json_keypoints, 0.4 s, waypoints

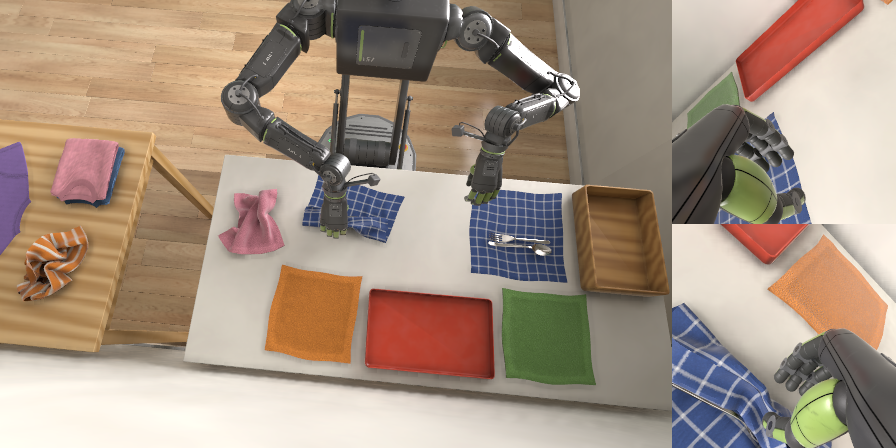R 536 -80 59, -16 0 -99, 98 8 -16, 30, tips 15 24 124, 21 70 125, 4 69 125, -12 70 122, -28 72 109. L 426 283 131, 0 1 -100, -100 0 0, 30, tips 15 -24 124, 21 -69 125, 4 -70 125, -12 -70 122, -28 -72 109. Base. Camera 869 -60 1125, -29 -3 -96, -10 99 0
{"right": {"points": [555.5, -79.6, 177.7, 511.3, -82.0, 63.3, 561.0, -77.9, 55.2], "thumb": [14.9, 24.0, 124.2], "index": [20.9, 69.7, 125.3], "middle": [3.8, 69.1, 125.4], "ring": [-12.4, 70.0, 121.5], "little": [-28.0, 71.9, 109.3]}, "left": {"points": [426.2, 282.2, 250.9, 401.3, 283.1, 130.9, 451.6, 283.2, 131.0], "thumb": [14.6, -24.1, 124.0], "index": [20.7, -69.2, 125.4], "middle": [3.7, -69.8, 125.2], "ring": [-12.4, -69.8, 122.1], "little": [-27.6, -72.1, 108.9]}, "base": [0.0, 0.0, 0.000]}

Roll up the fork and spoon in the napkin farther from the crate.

{"right": {"points": [516.1, -128.6, 212.2, 492.2, -139.7, 92.4, 538.3, -118.4, 92.0], "thumb": [14.8, 23.8, 124.1], "index": [21.1, 70.1, 125.6], "middle": [3.9, 69.3, 125.5], "ring": [-12.9, 69.9, 121.1], "little": [-27.9, 72.0, 109.3]}, "left": {"points": [426.2, 281.4, 251.2, 401.3, 282.4, 131.1, 451.6, 282.5, 131.2], "thumb": [14.5, -24.3, 124.0], "index": [20.6, -69.7, 125.5], "middle": [3.9, -70.5, 125.0], "ring": [-12.4, -69.9, 122.1], "little": [-27.6, -72.2, 108.9]}, "base": [-0.1, 0.0, 0.000]}
